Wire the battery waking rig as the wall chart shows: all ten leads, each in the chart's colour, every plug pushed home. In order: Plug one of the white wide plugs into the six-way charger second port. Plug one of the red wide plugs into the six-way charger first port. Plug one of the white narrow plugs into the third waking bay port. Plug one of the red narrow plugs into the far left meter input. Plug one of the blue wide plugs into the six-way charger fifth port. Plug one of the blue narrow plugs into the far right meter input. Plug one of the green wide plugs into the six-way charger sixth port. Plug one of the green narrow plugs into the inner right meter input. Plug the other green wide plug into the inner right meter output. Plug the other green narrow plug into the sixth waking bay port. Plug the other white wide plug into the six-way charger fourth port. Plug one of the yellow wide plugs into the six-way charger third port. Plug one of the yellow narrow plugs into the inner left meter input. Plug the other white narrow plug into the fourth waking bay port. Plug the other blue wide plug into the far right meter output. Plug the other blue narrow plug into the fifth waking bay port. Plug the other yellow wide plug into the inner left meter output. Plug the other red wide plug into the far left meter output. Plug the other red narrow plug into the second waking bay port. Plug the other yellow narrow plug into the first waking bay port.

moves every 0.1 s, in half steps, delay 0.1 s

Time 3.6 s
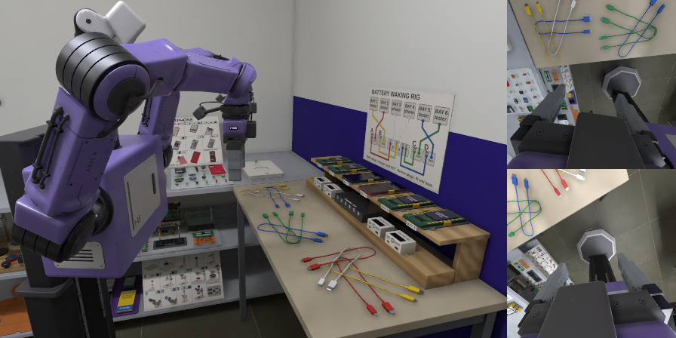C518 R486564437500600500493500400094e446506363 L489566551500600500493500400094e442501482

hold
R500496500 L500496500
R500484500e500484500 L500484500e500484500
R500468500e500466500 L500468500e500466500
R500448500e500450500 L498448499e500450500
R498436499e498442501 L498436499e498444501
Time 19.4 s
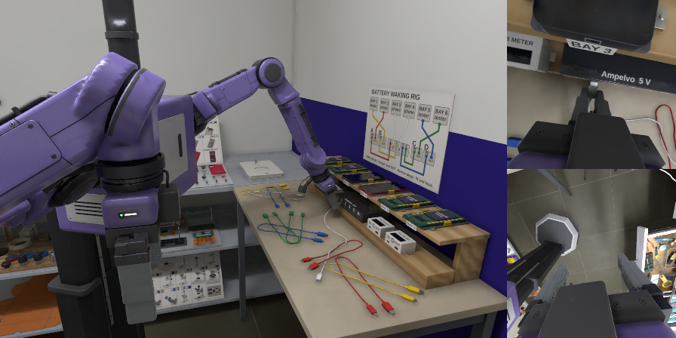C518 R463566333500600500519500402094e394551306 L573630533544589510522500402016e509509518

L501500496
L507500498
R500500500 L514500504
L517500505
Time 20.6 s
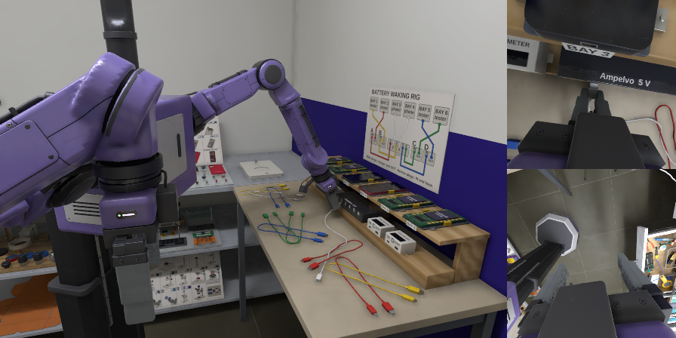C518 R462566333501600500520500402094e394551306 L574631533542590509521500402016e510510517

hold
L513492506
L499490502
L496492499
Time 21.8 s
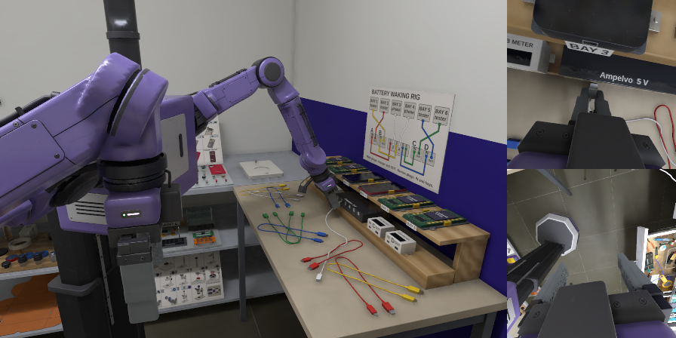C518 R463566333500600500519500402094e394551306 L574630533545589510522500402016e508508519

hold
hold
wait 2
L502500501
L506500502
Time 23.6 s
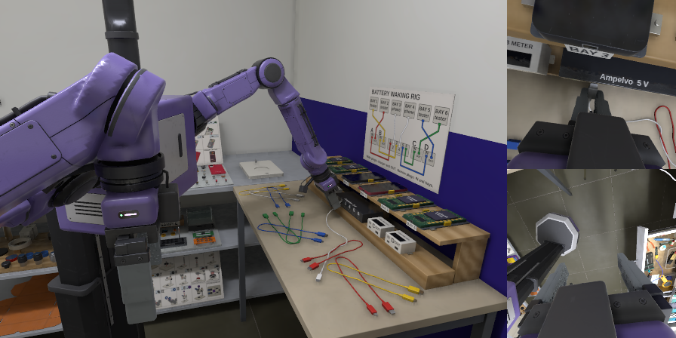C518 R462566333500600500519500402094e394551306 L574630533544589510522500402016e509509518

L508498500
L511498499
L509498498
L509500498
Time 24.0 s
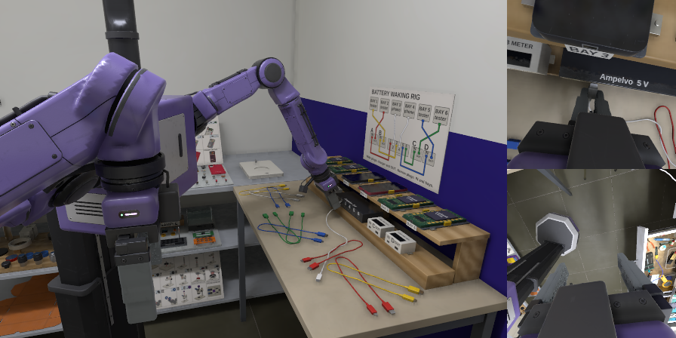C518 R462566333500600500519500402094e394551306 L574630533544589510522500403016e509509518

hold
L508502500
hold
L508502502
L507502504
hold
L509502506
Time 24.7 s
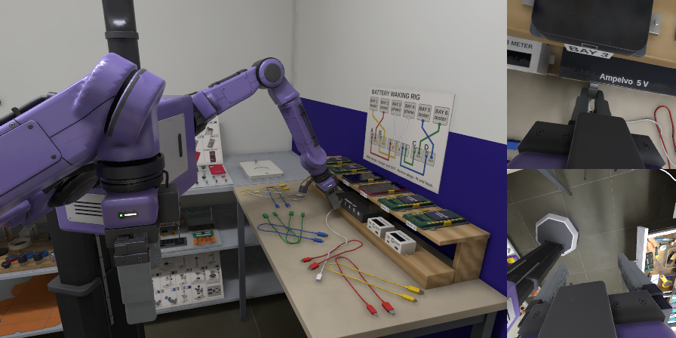C518 R462566333500600500519500402094e394551306 L574630533544589510522500402016e509509519

L507500506
L507498506
hold
L509496506
L507496504
L508494502
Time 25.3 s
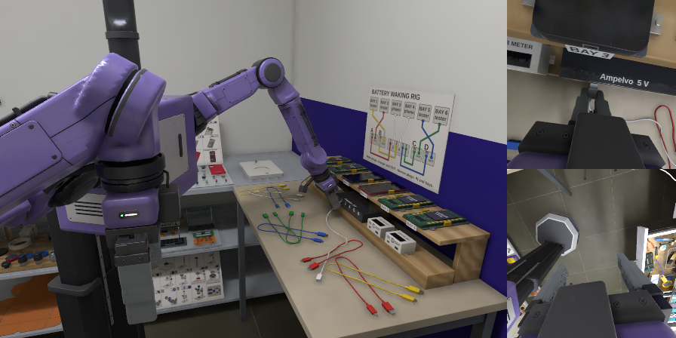C518 R463566333500600500519500402094e394551306 L574630533544589510522500402016e508509519

hold
L509496498
L509496496
hold
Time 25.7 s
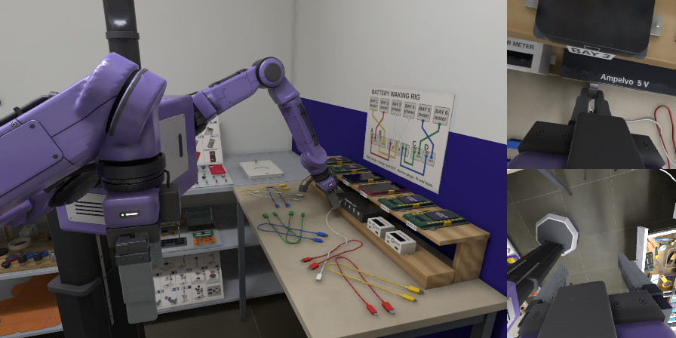C518 R463566333500600500519500402094e394551306 L574630533544589510522500402016e508508518

R502500499 L510498494
L510500494
L510502494
L509504496
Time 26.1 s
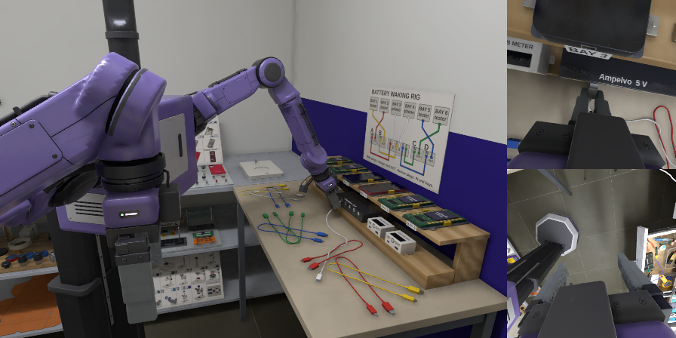C518 R463566333500600500519500402094e394551306 L574629533544589510522500403016e509508518

L509506498
L508506502
L508506502
L507506504
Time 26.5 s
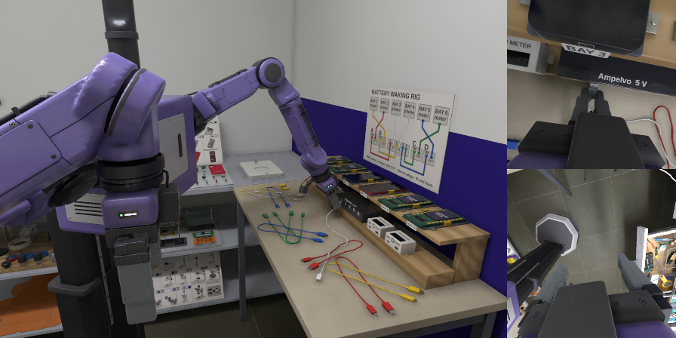C518 R462566333500600500519500402094e394551306 L574630532544589510522500402016e509509518

L507506504
L507506506
L508506508
L506508510
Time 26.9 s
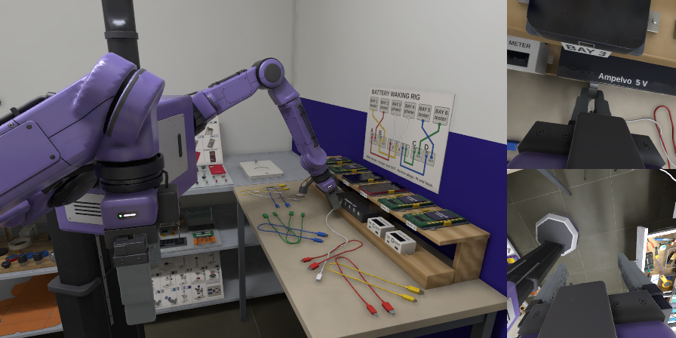C518 R462566333500600500519500402094e394551306 L574630532545589510522500402016e509509519

L505506512
L505504512
hold
L506498508
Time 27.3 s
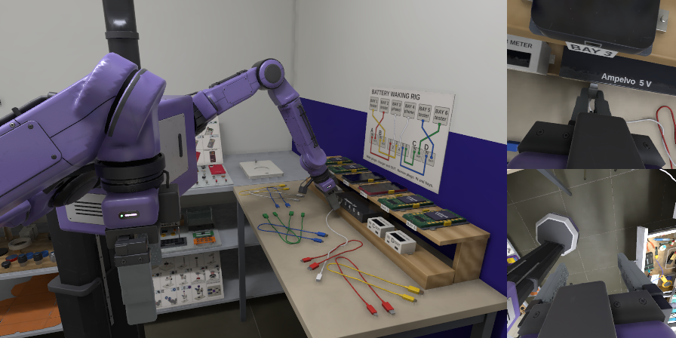C518 R463566333500600500519500402094e394551306 L574631534544589510522500402016e508510520

L507494506
L507492504
L508492502
L508492500
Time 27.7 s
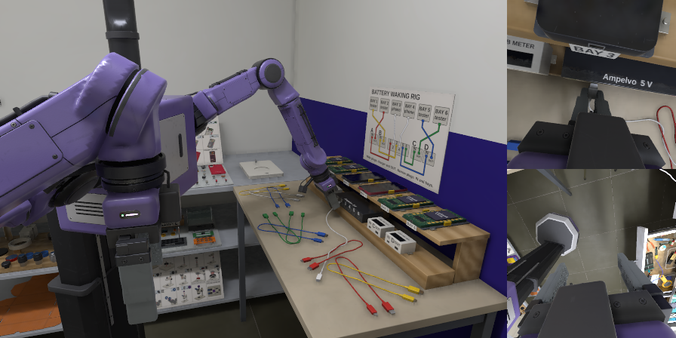C518 R463566333500600500519500402094e394551306 L574630534544589510522500402016e508509520

L508490500
L509490498
L509490498
L509494496
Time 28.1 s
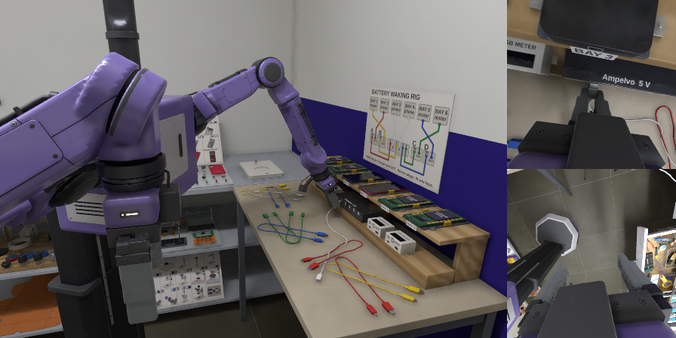C518 R463566333500600500519500402094e394551306 L574629534544589510522500402016e508508519

hold
L507498496
L510498494
L510498494
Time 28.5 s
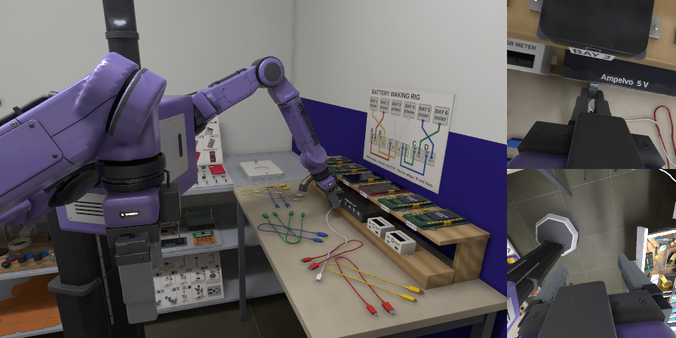C518 R463566333500600500519500402094e394551306 L574629533544589510522500403016e508508518

L510498494
L510500494
hold
L509502496
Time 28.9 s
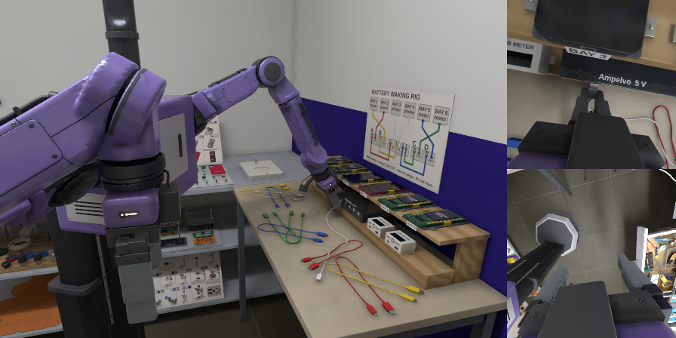C518 R463566333500600500519500402094e394551306 L574629533544589510522500403016e508508518

hold
L509504498
hold
L509506498
L509508498
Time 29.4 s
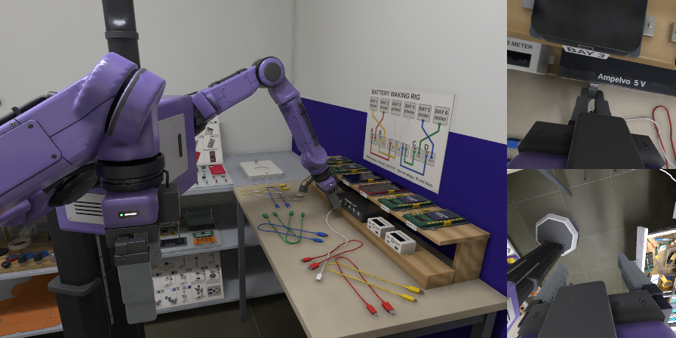C518 R462566333500600500519500402094e394551306 L574629532544589510522500403016e509508518

L509508496
hold
L509504498
L508504500
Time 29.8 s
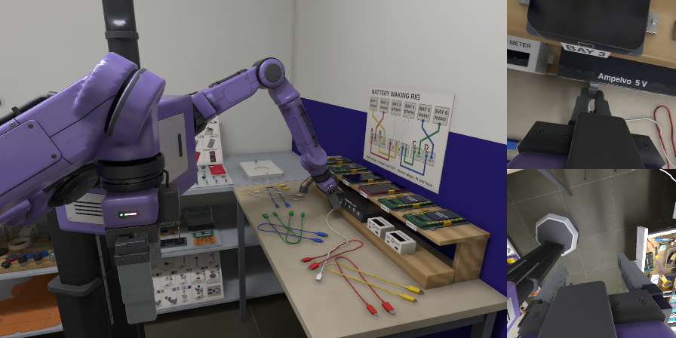C518 R462566333500600500519500402094e394551306 L574630532544589510522500403016e509509518

L508504500
L508506502
L507506504
L507508504
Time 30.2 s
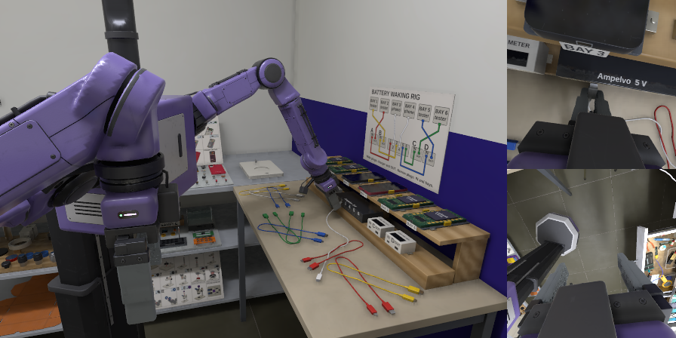C518 R462566333500600500519500402094e394551306 L574630532545589510522500402016e509509518

L507508506
L506506508
L506504510
L506504510
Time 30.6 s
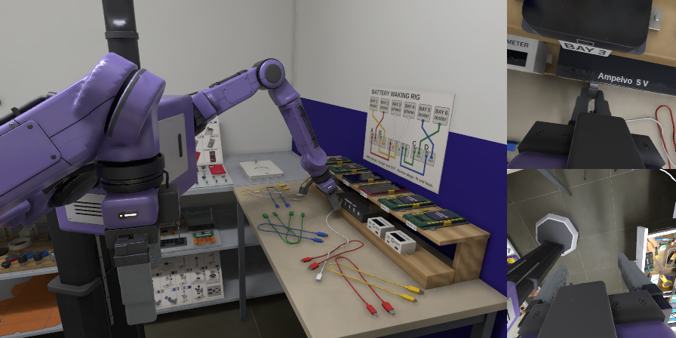C518 R462566333500600500519500402094e394551306 L574631532545589510522500402016e509510519

L506502510
L506502510
L506500510
L506498510
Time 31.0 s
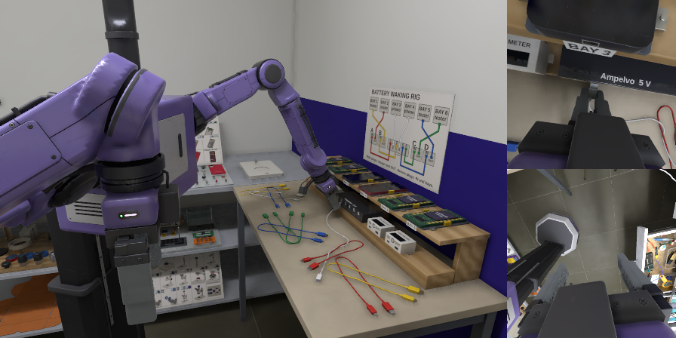C518 R463566333500600500519500402094e394551306 L574631533544589510522500402016e509510519

L507496506
L505496505
L505496504
L507494504
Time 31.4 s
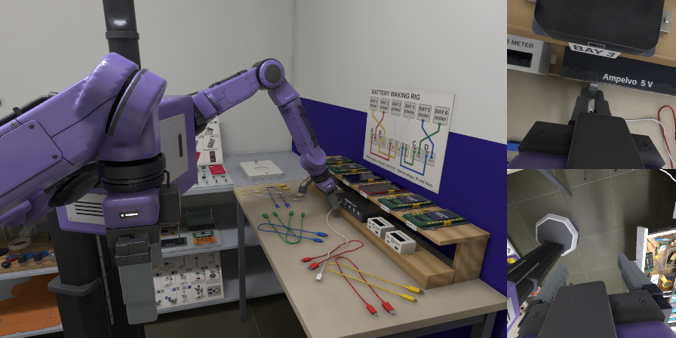C518 R463566333500600500519500402094e394551306 L574631534544589510522500402016e508509520

L507492504
L508492502
L508492502
L508492500
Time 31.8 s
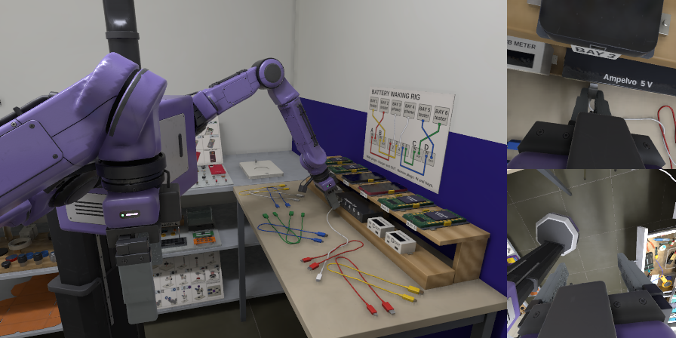C518 R463566333500600500519500402094e394551306 L574630534544589510522500402016e508509519

hold
L508492500
L509494498
L509494498
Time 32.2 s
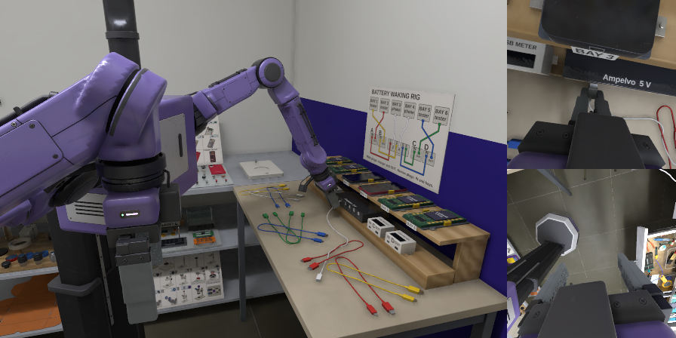C518 R463566333500600500519500402094e394551306 L574630534544589510522500402016e508508519

L509494498
hold
L509494496
L509496496
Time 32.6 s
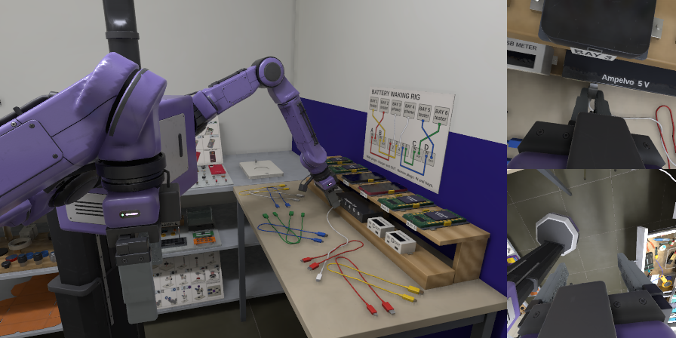C518 R463566333500600500519500402094e394551306 L574629534544589510522500402016e508508519

L509496496
L509496496
L509498496
L510498494
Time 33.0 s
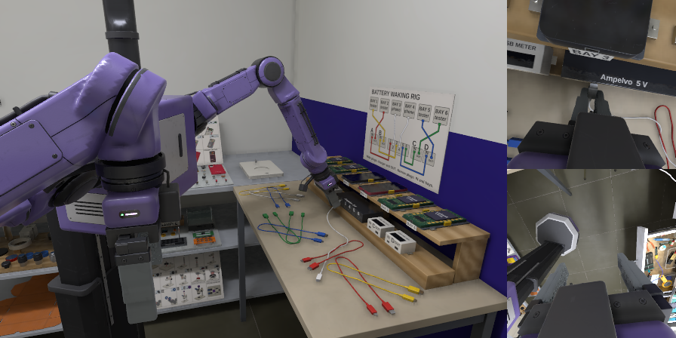C518 R463566333500600500519500402094e394551306 L574629533544589510522500403016e508508518

hold
L510500494
hold
L509502496
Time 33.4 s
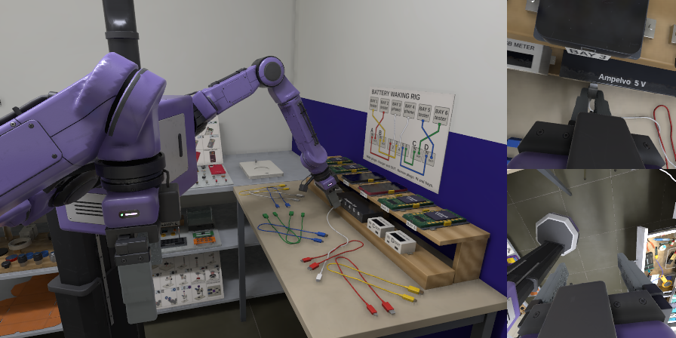C518 R463566333500600500519500402094e394551306 L574629533544589510522500403016e508508517

hold
L509502496
L509504498
hold
L509506496
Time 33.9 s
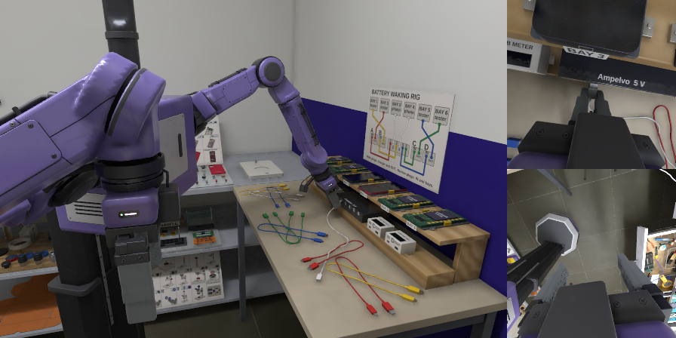C518 R463566333500600500519500402094e394551306 L574629532544589510522500403016e509508517

L510506494
L509506496
L509504498
L508504500
